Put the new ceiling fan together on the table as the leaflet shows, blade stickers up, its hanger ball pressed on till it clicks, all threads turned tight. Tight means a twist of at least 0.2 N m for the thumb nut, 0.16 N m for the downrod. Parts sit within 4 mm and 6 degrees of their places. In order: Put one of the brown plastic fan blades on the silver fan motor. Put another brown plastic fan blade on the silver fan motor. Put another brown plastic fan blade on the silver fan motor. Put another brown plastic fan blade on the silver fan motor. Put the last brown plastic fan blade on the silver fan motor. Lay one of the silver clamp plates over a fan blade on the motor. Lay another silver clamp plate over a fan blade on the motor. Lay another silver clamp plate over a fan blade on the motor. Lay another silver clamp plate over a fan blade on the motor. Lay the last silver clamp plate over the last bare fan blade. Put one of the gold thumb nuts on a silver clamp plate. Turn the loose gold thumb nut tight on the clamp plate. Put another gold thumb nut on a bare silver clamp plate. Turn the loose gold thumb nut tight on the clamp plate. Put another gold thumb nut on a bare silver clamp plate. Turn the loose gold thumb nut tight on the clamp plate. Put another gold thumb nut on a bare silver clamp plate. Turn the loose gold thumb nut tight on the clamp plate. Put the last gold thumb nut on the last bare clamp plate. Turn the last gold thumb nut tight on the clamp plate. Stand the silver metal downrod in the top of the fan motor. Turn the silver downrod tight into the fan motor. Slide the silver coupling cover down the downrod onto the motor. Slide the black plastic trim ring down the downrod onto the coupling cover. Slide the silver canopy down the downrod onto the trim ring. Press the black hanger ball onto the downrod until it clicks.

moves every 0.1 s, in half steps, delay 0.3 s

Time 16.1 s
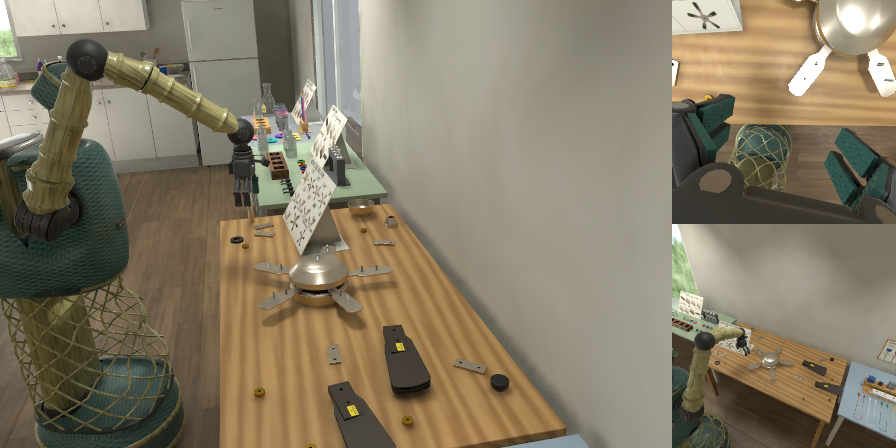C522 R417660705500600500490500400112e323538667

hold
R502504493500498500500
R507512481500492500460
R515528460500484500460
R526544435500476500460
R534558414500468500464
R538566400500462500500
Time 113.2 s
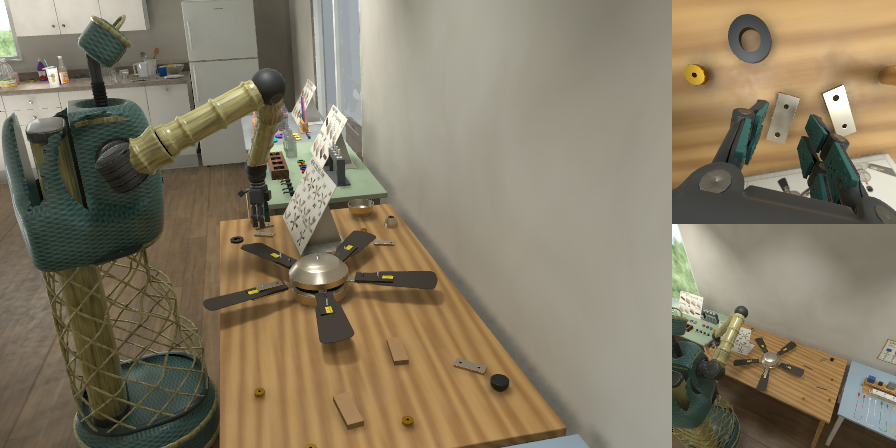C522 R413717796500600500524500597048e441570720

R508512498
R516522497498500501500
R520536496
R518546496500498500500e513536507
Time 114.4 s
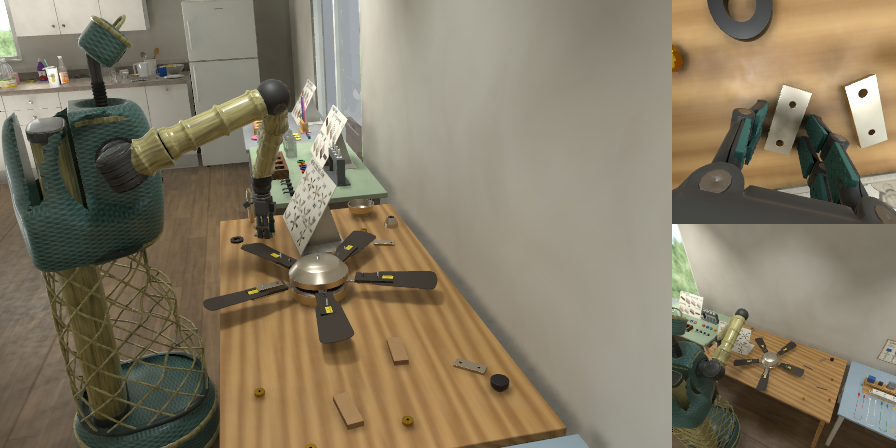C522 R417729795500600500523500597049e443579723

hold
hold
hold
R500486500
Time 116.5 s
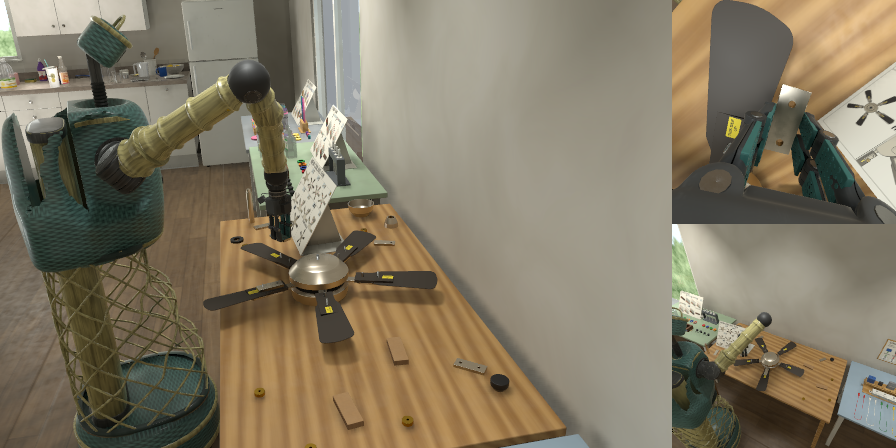C522 R440703729500600501570500572031e436555652

hold
hold
R502498487
R506500467e491504465
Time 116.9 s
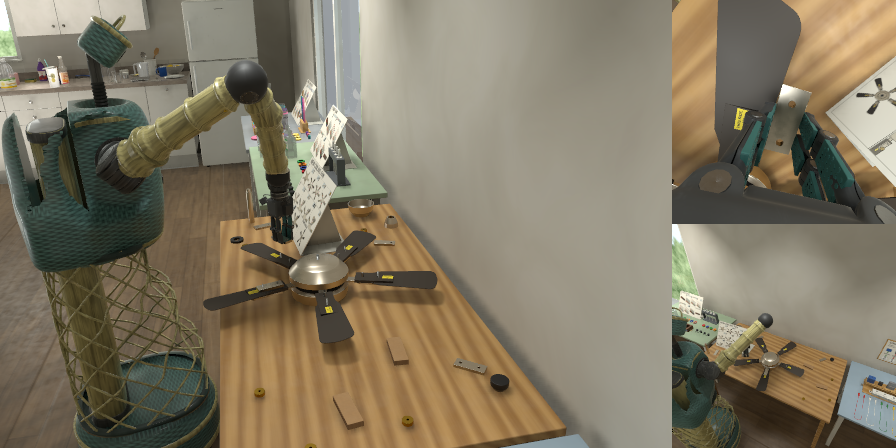C522 R441703726499600500571500570031e435555648

R510500440e482506436
R515500420499500498500e472506419
R516498411e466508412
R514500418
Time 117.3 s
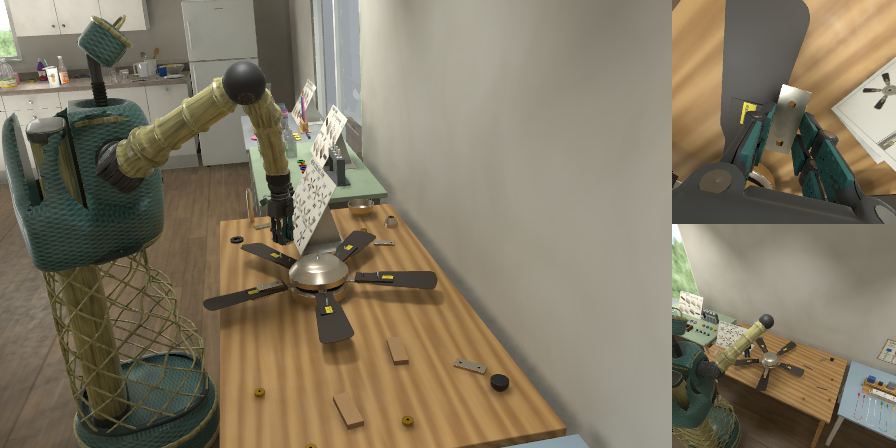C522 R442703721500600500571500570031e434555644

R509504443
R505508469
R501506489
hold
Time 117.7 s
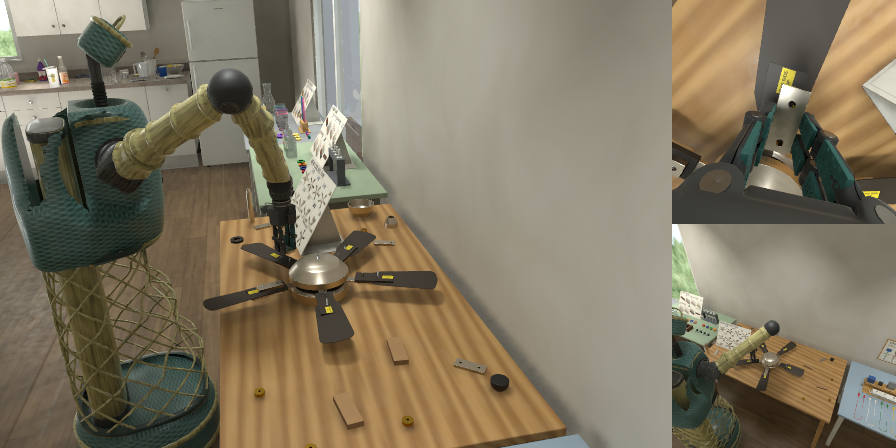C522 R446704703500600500571500570031e427557626

hold
R500498500
hold
hold
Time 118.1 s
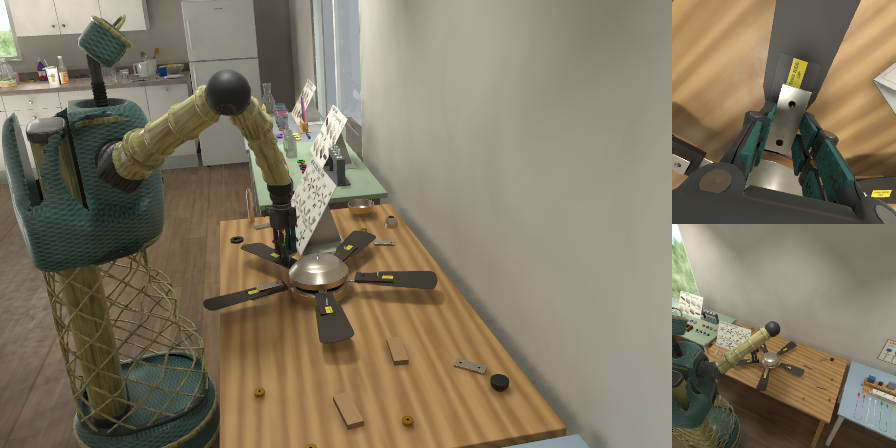C522 R446705701500600500571500570031e426557623

hold
hold
R499498503
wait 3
R498502501
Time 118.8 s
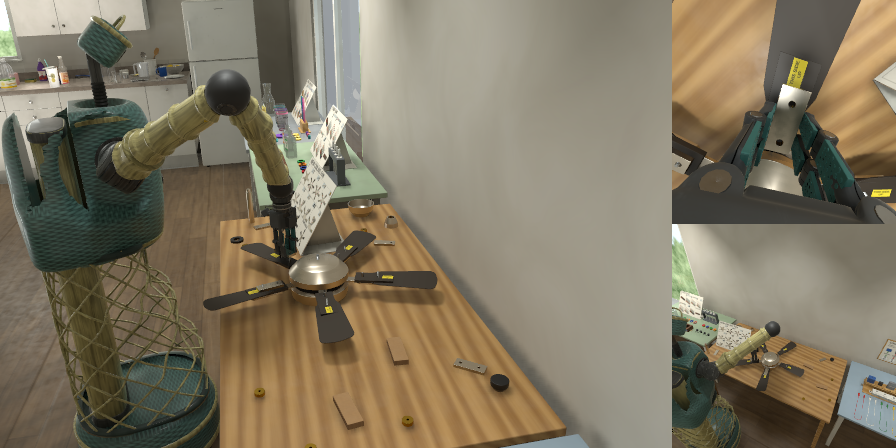C522 R446704701500600500571500570031e426557623

R498506501503498501500
R500510500
R500510500
R500510500
R501510502
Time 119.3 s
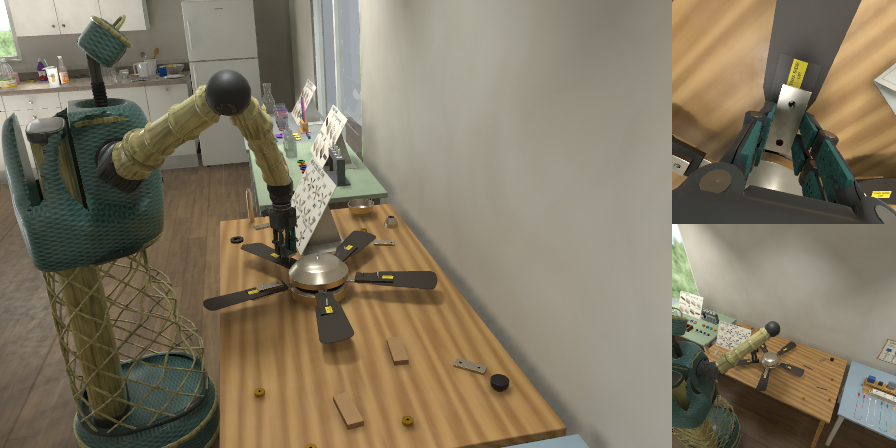C522 R446705701500600500571500570031e427558623

R498510501e507508502
R498510501e507508502
R500510500e505506503
R501510502e506508505
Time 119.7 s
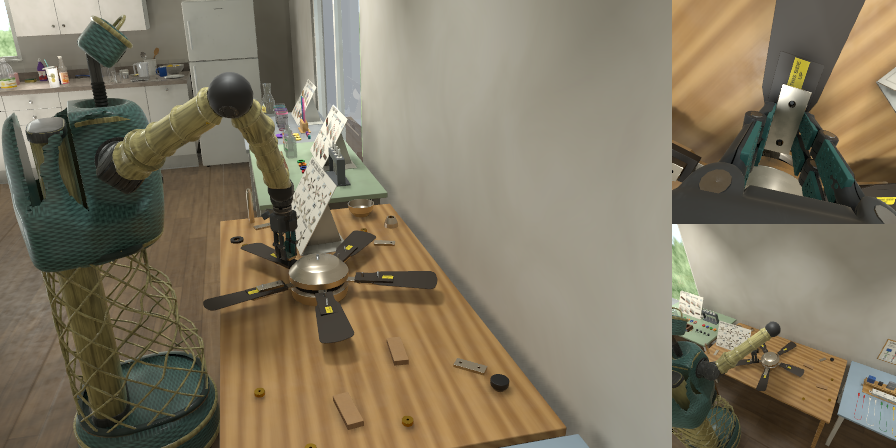C522 R446708701500600501571500571031e428559624

R501510502e506506505
R500510500e506506505
R500508500e505504503
R500498500
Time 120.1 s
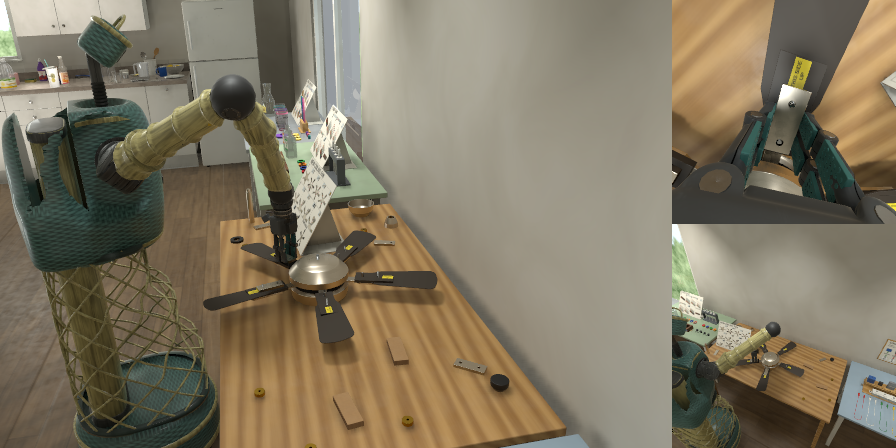C522 R446710701500600501571500571031e429561625

hold
hold
hold
hold
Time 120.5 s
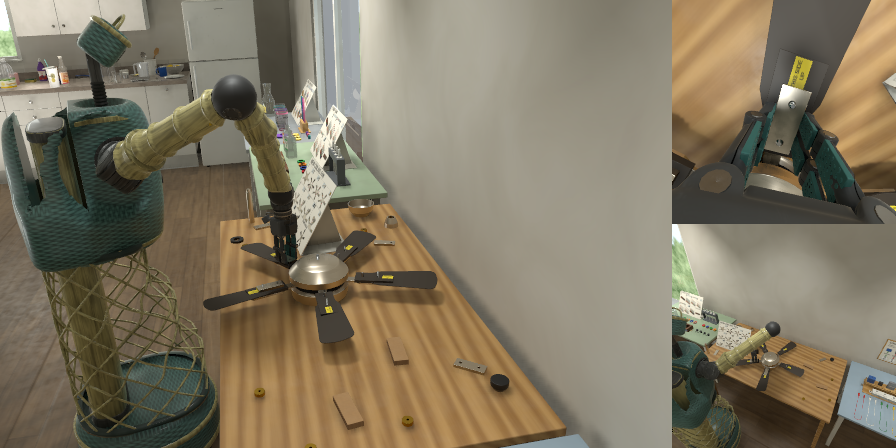C522 R446711701500600500571500571031e430561625

hold
R501500502500500500513
hold
hold
R498500501
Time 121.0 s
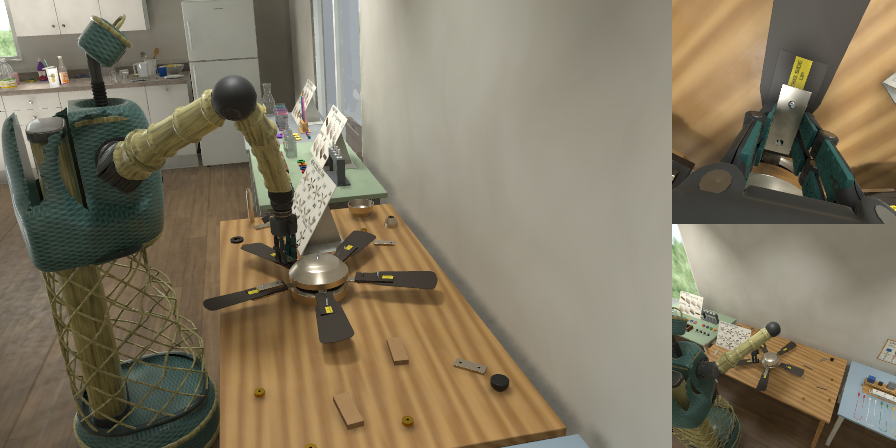C522 R446711701500600501571500571031e430561625

hold
hold
hold
R500484500
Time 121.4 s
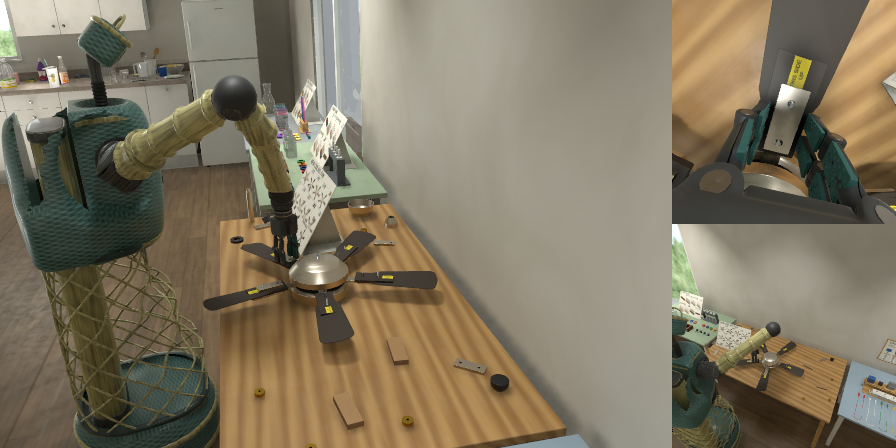C522 R446711701500600501571500571044e430561625

R503468503500504500500
R517446514499514498500e479474494
R536430527500528500503e480468502
R562426543498548501500e491468524
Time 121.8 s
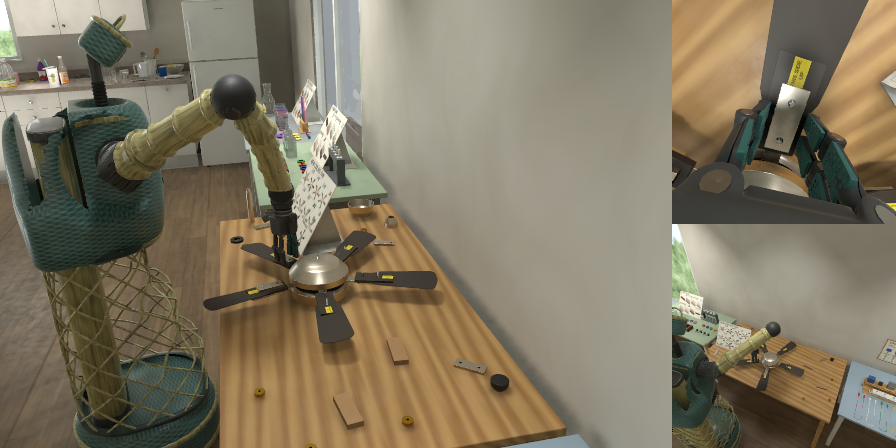C522 R446709701500600501571500570045e429560625

R583432558498566501500e505470549
R594436565500574500500e511470562
R594436567500574500500e511470568
R592436565500574500500e510472572
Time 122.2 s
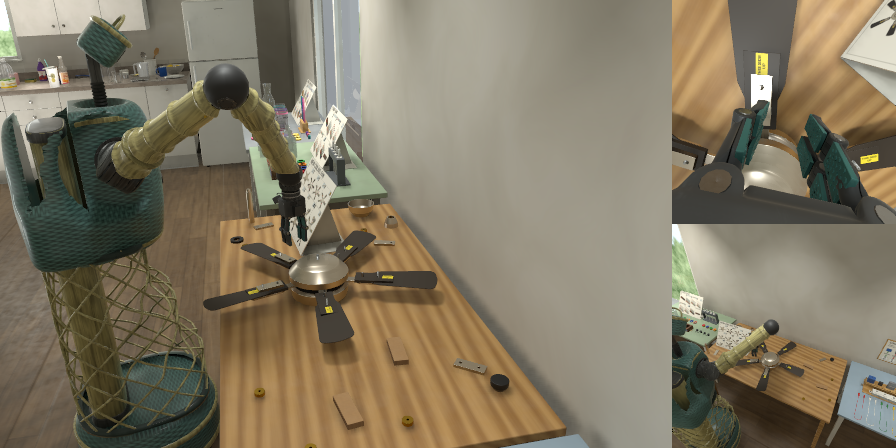C522 R456695708500600500587500549048e426554626

R594436565501574497500e511476576
R594436565499574498500e510476579
R596438566500574500500e512480584
R597452568502576499500e517492593
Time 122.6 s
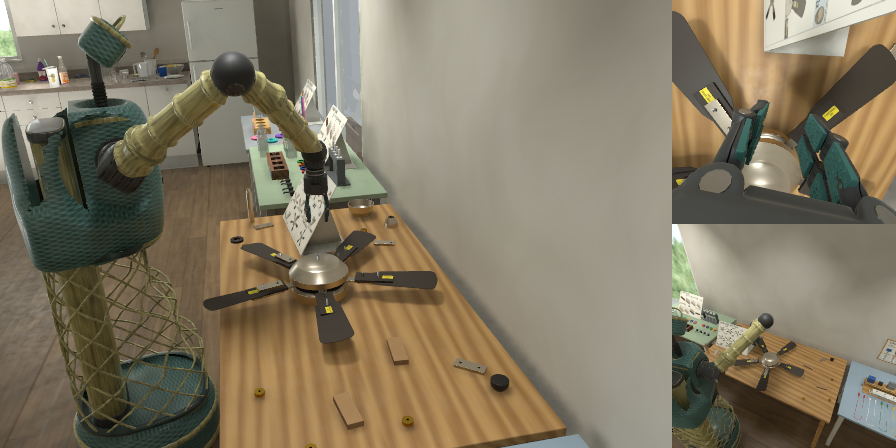C522 R477681722500600500600500494048e428548640

R601470569501580497500e522504602
R599504567499578498500e532524609
R596536564499574498500e539544611
R585572557499566498500e543564604
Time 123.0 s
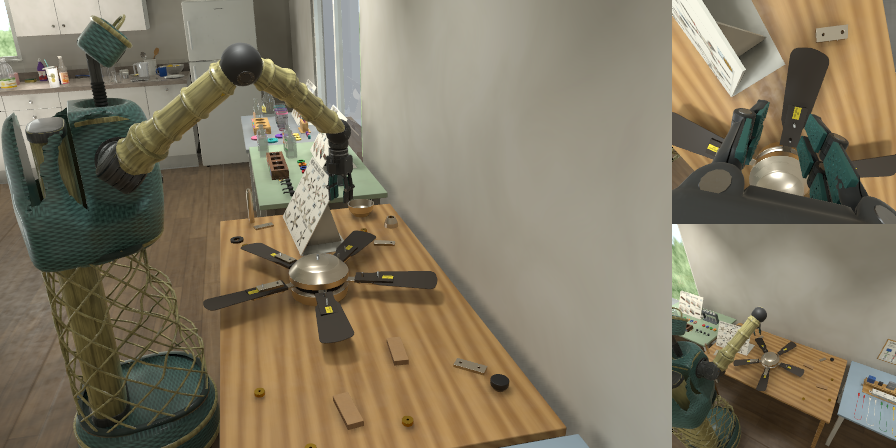C522 R498669736500600500580500440048e431544659

R574594548501558497500e544578593
R568604543501554497500e542588585
R566604542501552497500e538596580
R563606541499550498500e535606577
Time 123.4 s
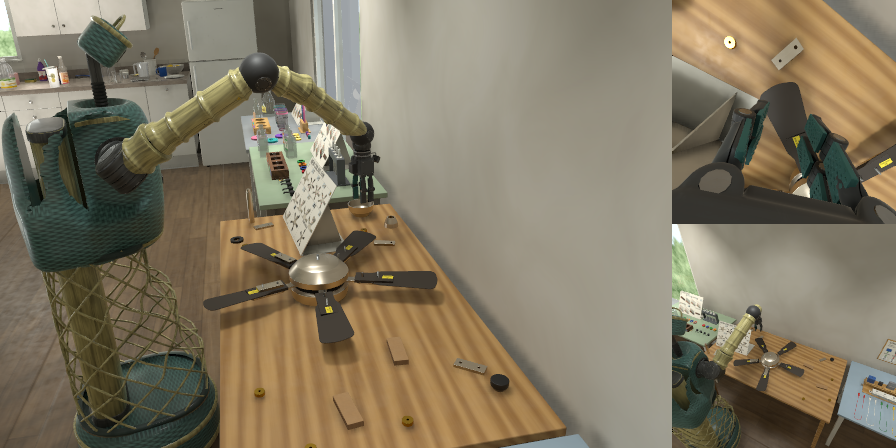C522 R517679750499600499539500408047e439554682

R560602536499546496500e528606569
R546594527501534496500
R531578518501522496500
R518554509501514497500
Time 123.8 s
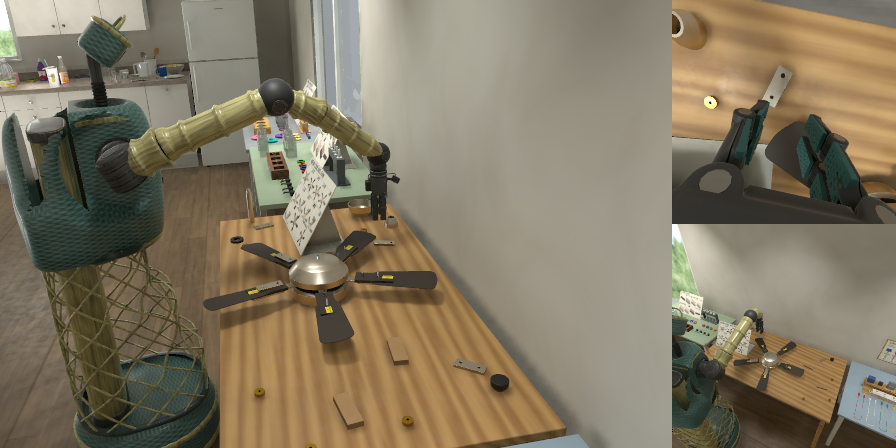C522 R532701759499600499500499400048e448575700

R509534503499508498500
R504516499
hold
hold
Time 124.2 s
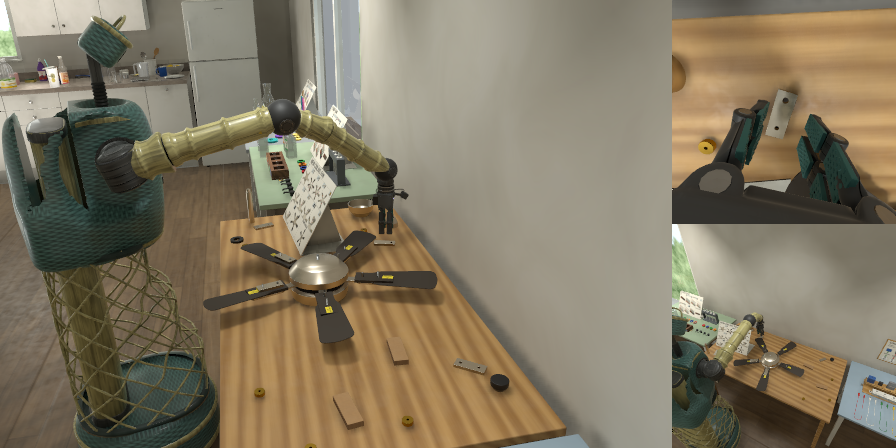C522 R538715763499600500484500401048e451593710

hold
hold
hold
R498500501
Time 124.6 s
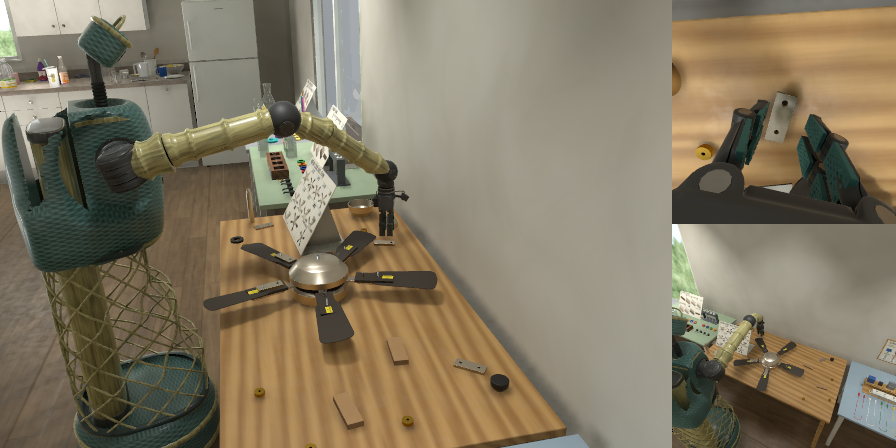C522 R538716763500600499483499401048e452594710

R497500499
hold
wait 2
R492506502
R485512505
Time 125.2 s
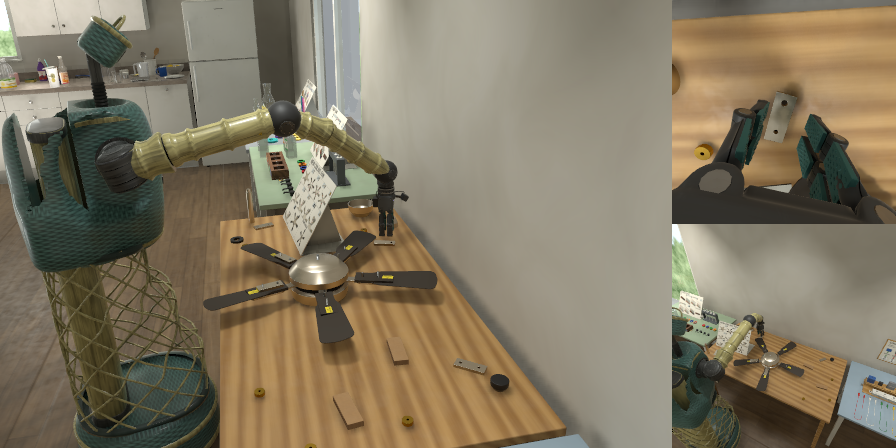C522 R538717763500600499484499401048e452594710

R477522507502498499500
R476528510
R481536506
R493538504
R498532501
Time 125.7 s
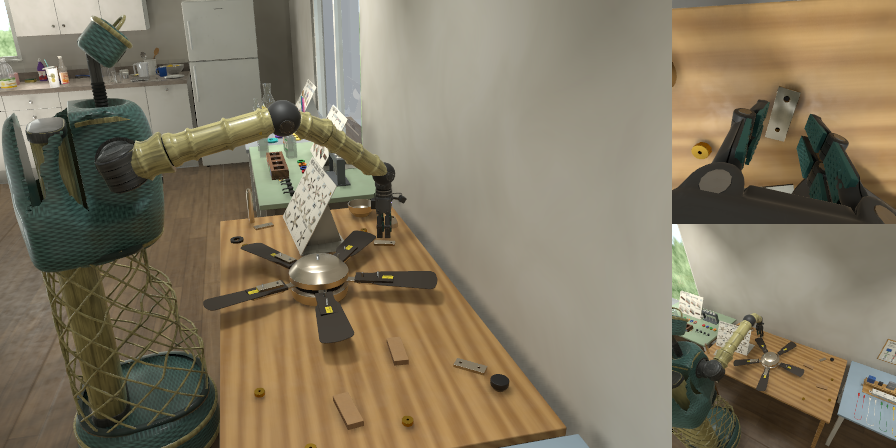C522 R535719764500600500484500401048e451594711

R500522500
hold
hold
R500498500500500500474
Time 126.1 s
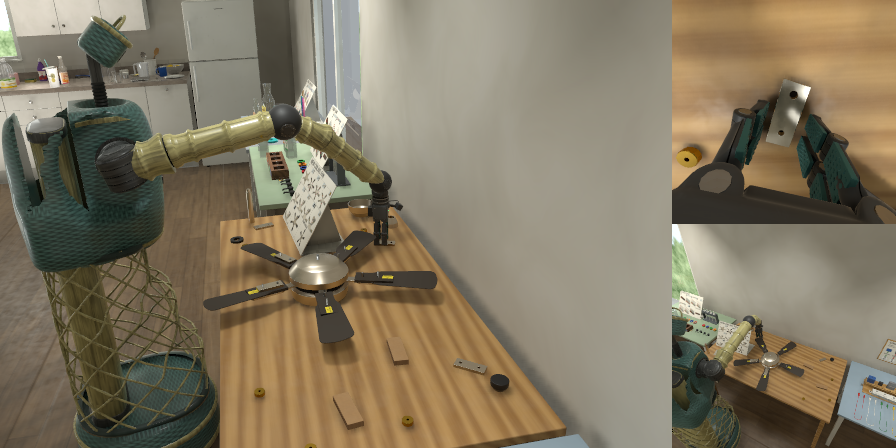C522 R533727765500600500484500401048e452597712

R500500500
hold
hold
hold
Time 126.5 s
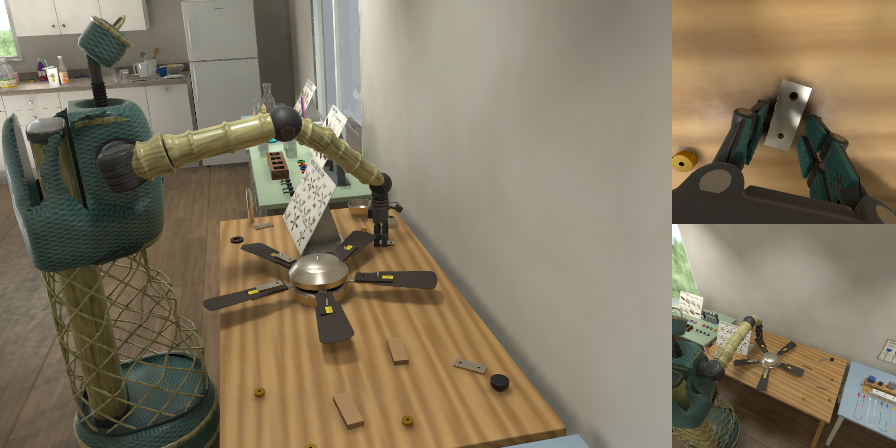C522 R533728764500600500484500401044e452598712

hold
R498486501
R498470501
R499442498500504500500e495458483
R496418493500508500500
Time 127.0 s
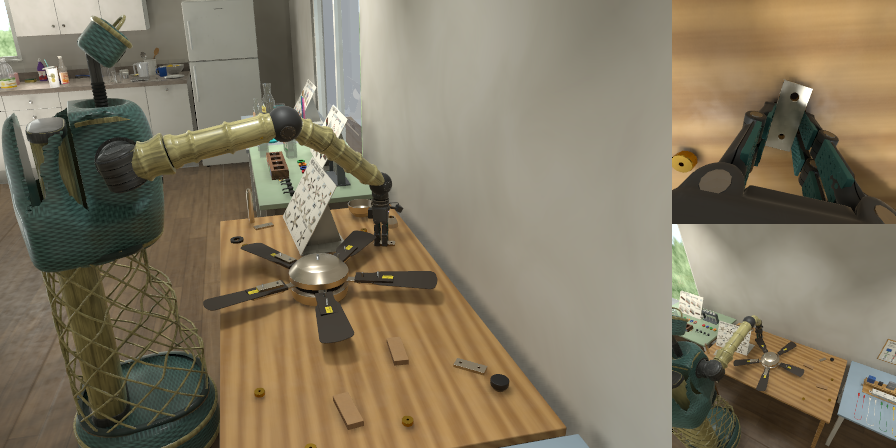C522 R533728764500600500484500401031e452599712

R490402480500516500500
R481406466499530503500
R470432444499550503500
R459464423501570502500
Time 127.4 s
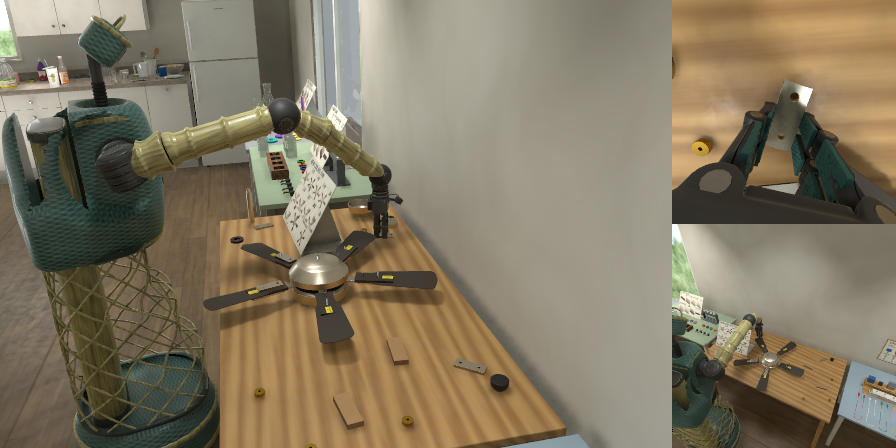C522 R533717764501600500481501402031e451589709

R453484410500580500500
R455488409499582503500e473434479
R453490412499582503500e474442483
R453492410499580503500
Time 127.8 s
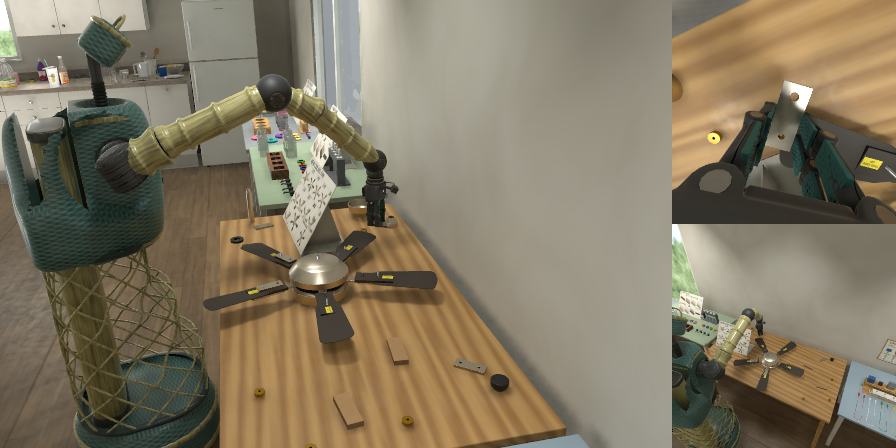C522 R527703752500600501448501415031e445570704

R452492408498582501500
R453490410500582500500
R454492414500578500500
R458496419499574503500
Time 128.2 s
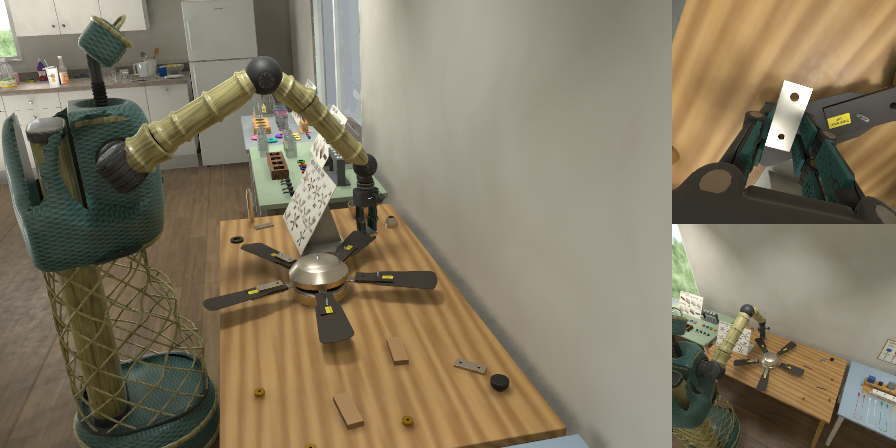C522 R516701733500600500408500460031e439557700

R463506430499564503500e487480498
R471514446498550501500e494492495
R480518462498534501500
R487516479498520501500
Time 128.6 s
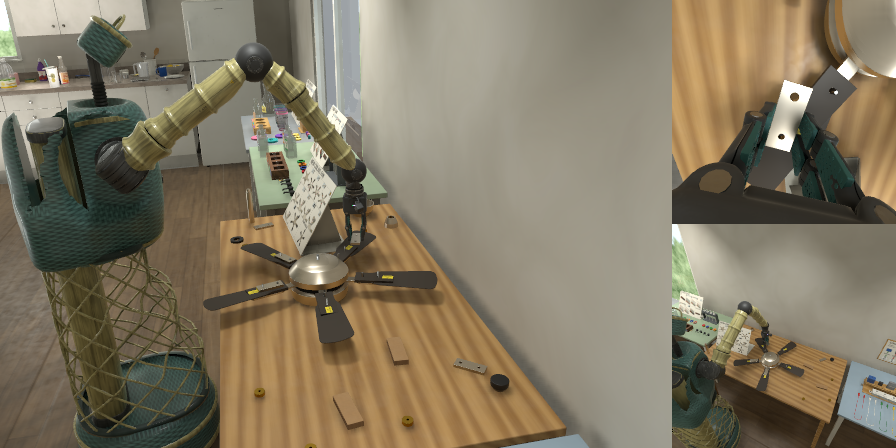C522 R506700714500600501402500519031e434547699

R495508491
R499502498500502500500
hold
hold
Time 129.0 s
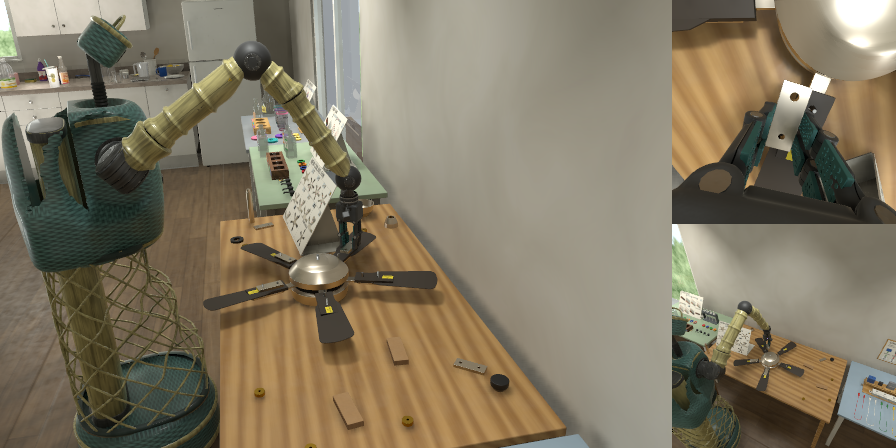C522 R502703705500600500411500545031e433547699

R493498511
R484498522
R475498533
R470500537
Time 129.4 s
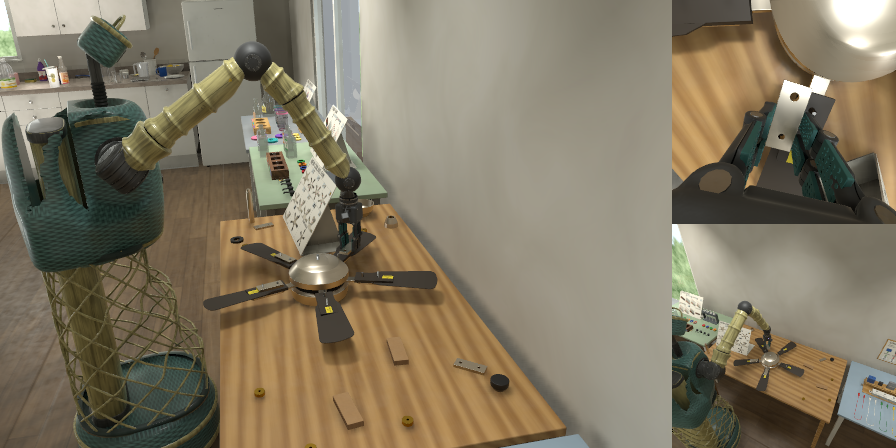C522 R502703705500600500411500546031e433547698

R478504530
R488508516500498500500
R495508506
hold
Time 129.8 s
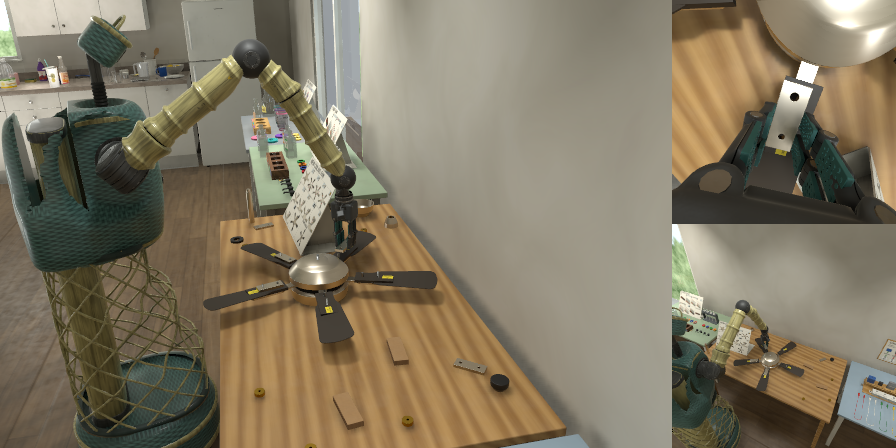C522 R497703711500600500411500546031e431545703

hold
hold
hold
hold
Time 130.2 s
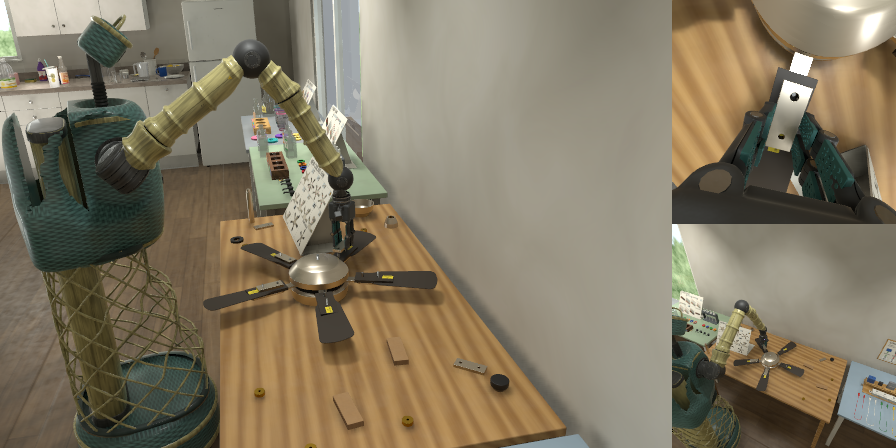C522 R496705713500600500411500545031e431546705

R498504501
R498508501
R500510500
R500510500
R500510500
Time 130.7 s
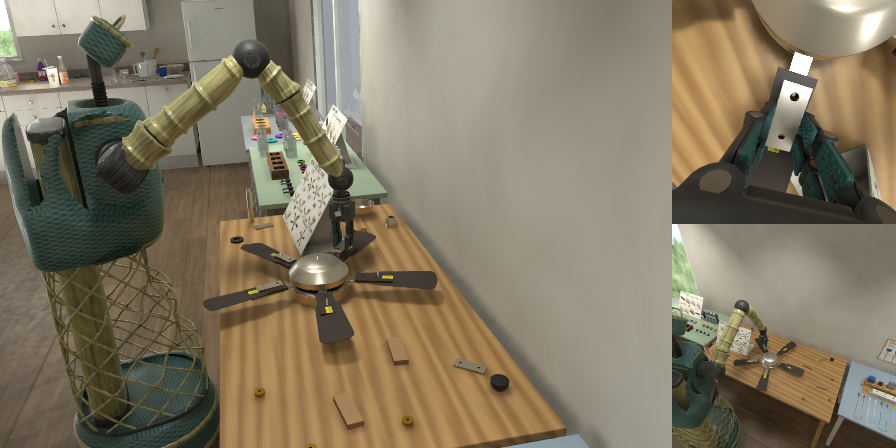C522 R496705713500600500411500545031e431546705

R500510500
R500510500
R500510500
R500510500
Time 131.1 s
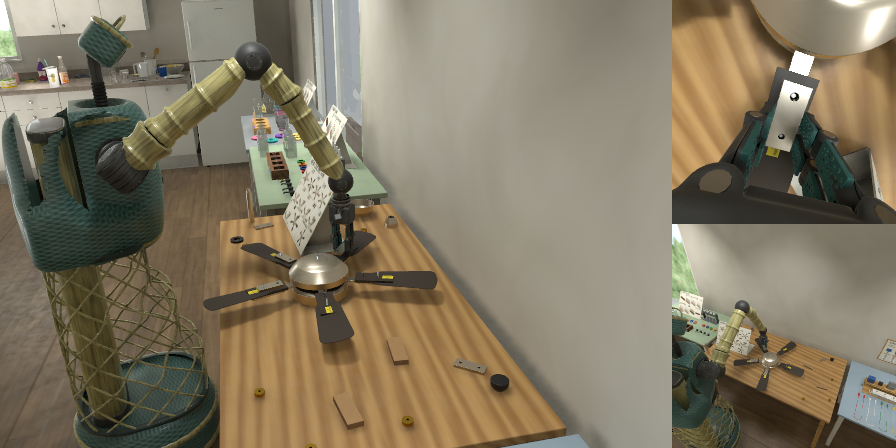C522 R496708713500600500411500545031e433548705

R498510501
R498510501
R500508500
R500498500
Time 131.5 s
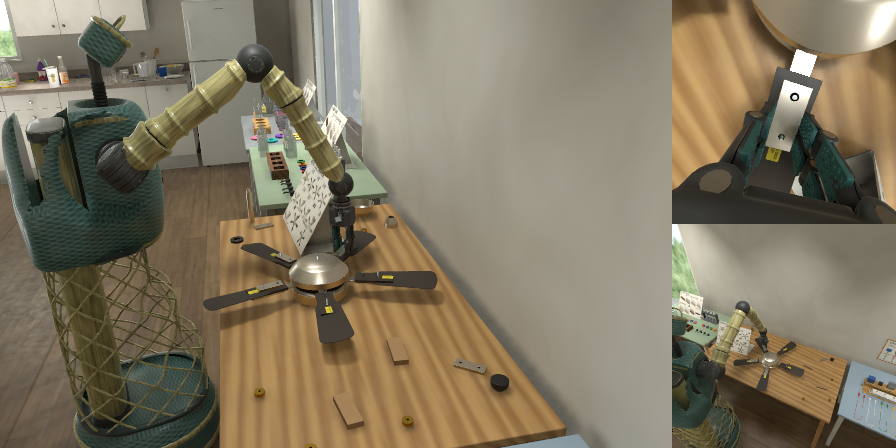C522 R496710713500600500411500545031e434550705

hold
hold
hold
hold
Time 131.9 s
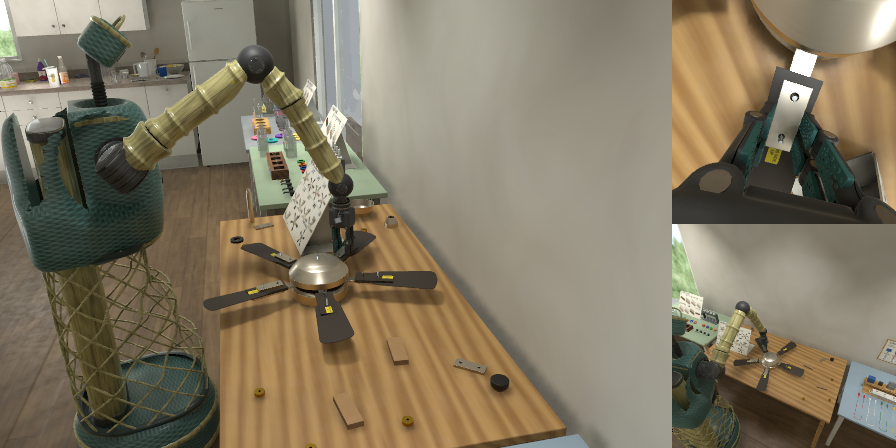C522 R496711713500600500411500545031e434550706

hold
R501500502500502500513
hold
hold
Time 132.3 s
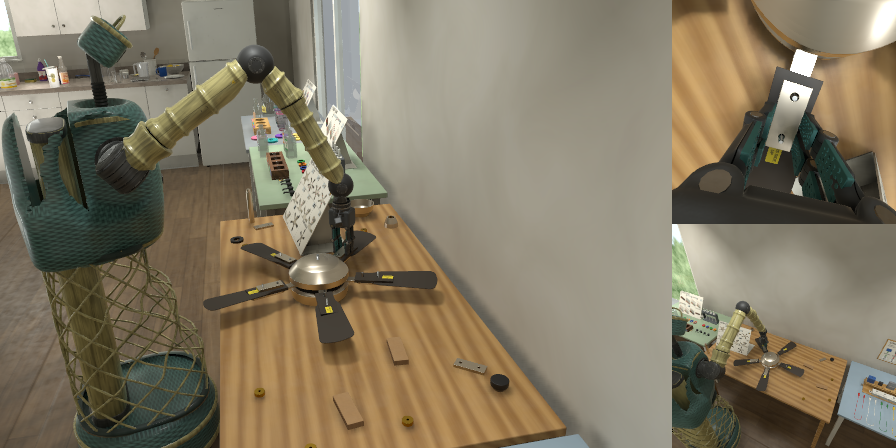C522 R496711713500600500411500545031e434550706

hold
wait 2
R498484501500498500500
R497466503500496500500
R489442512500480500500
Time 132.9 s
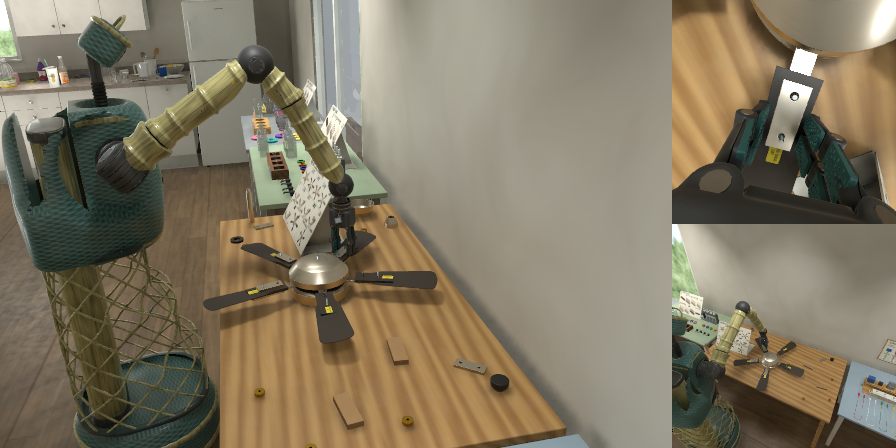C522 R496711713500600500411500546045e434550706

R477426526500462500503
R465416541500440500500
R457414551498422501500e450434474
R455416556498414501500
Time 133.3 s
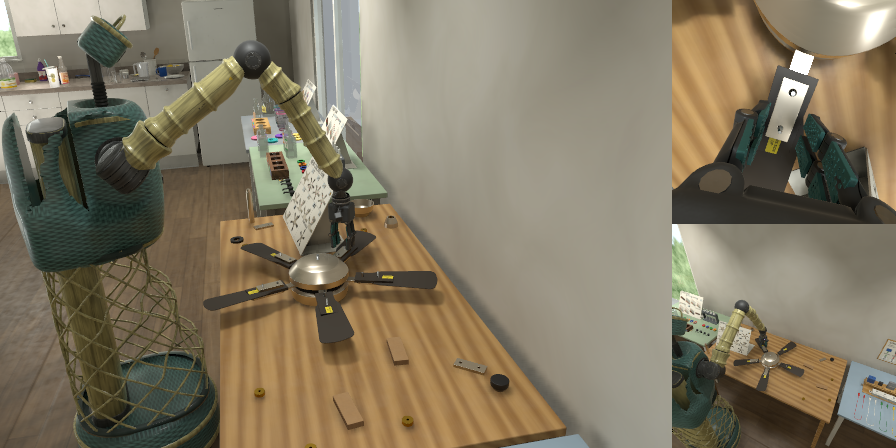C522 R495704714500600500408500540045e431545705

R453418557500412500500
R453432557501412502500
R453450557499414503500e477472461
R454470559499414503500
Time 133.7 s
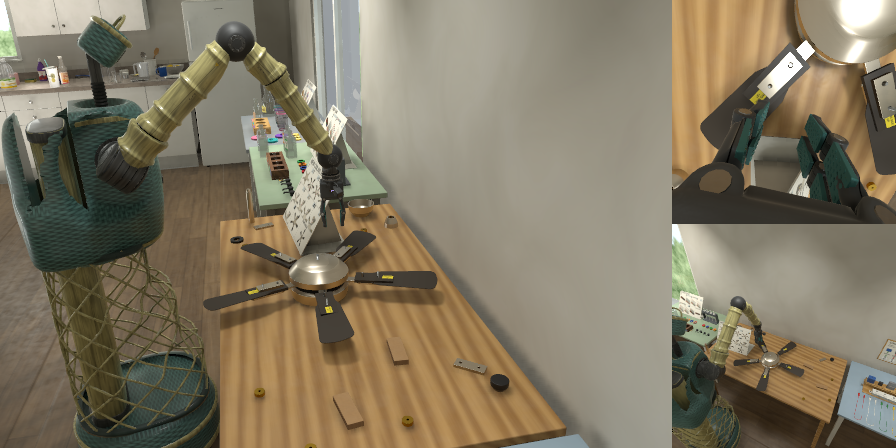C522 R487686724501600499401500488048e420531700

R455482558501414502500
R455490556501414502500
R453498557500414500500e511508476
R453510557500414500500
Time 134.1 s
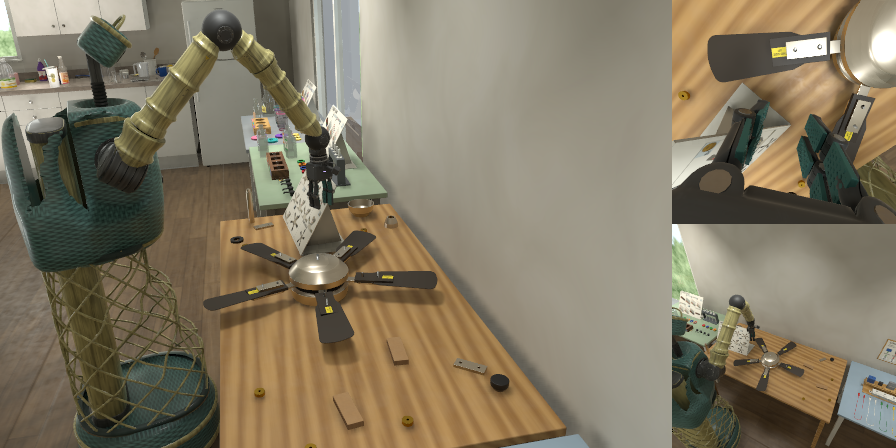C522 R476674736500600499429500430048e413524694

R455522556501414502500
R453530557501414502500
R453534557501414502500e536534501
R453534557502414499500e537538503
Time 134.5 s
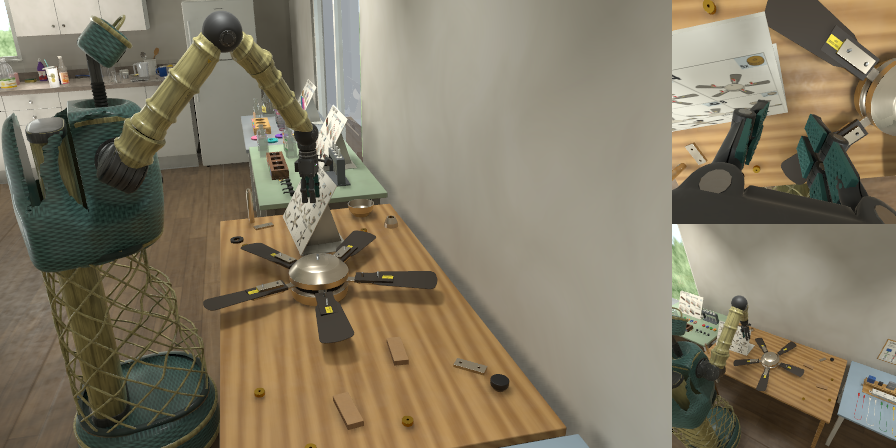C522 R466674748501600499486499401048e415525690

R453534557502414499500e536540508
R452534555500414500500e534540514
R453534557500414500500e535542518
R453534557501416502500e534544521
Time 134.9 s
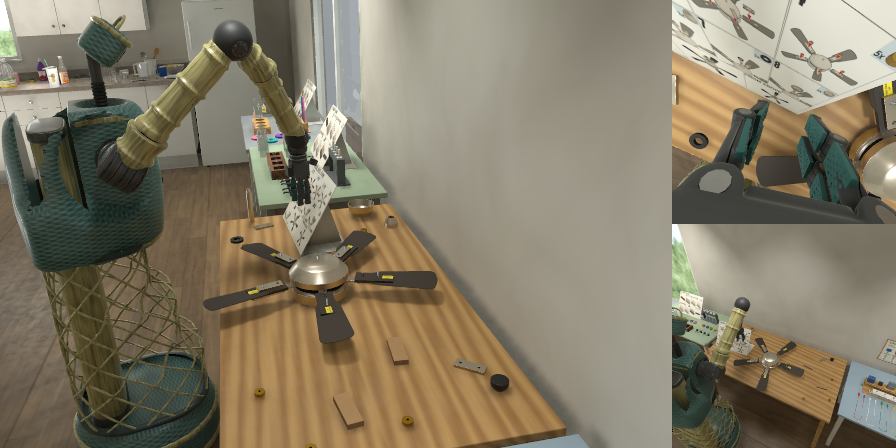C522 R457681761500600500550499413048e422532691

R453534557501414502500e533546525
R453534557500414500500e530548528
R453534557502414499500
R452536555502414499500
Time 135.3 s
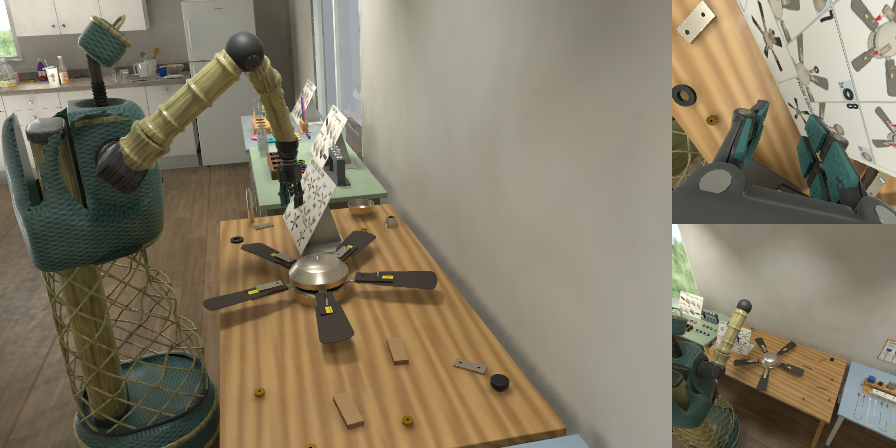C522 R446688773500600499592500461048e429541695

R453534557500414500500e526550536
R453534557500414500500
R455534556501414502500
R453534557503414501500e518552543
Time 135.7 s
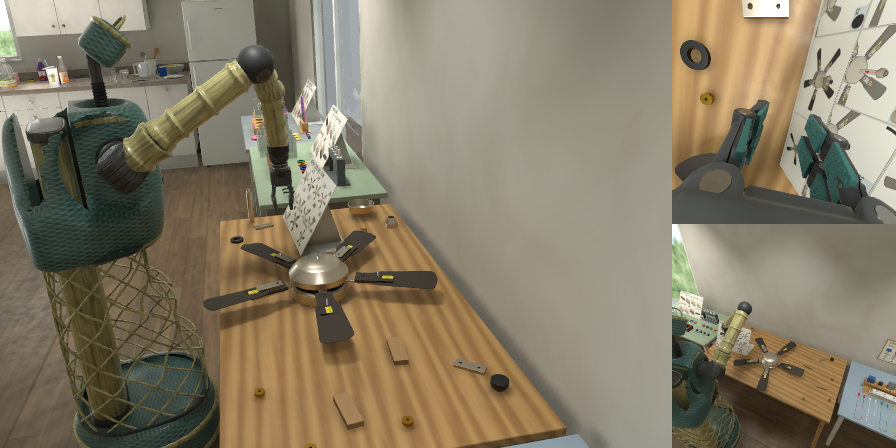C522 R436696785500600500597500525048e435551702

R453534557502414499500e514554546
R454534554500414500500e513556546
R454534554500414500500e507552550
R452534555502414499500e504550551
